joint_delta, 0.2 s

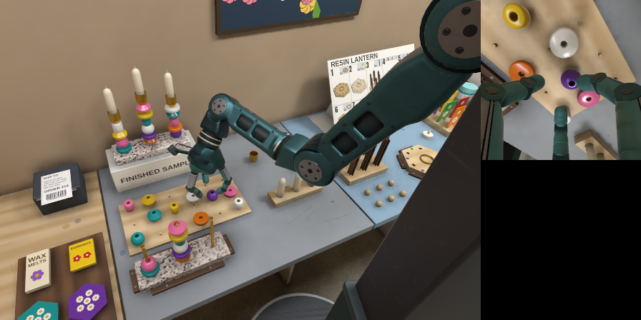R joints -47 18 82 40 -95 100, 306 345 78, 0 -1 -100, 67 -74 1, 46, tips 0 -32 152, 27 16 152, -27 16 152. Torso joints 779. Base. Camera -283 315 730, 73 -7 -68, -7 -100 3

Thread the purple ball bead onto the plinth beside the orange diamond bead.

R521505471498506467501t500501500i500500500m500500500 B500500500
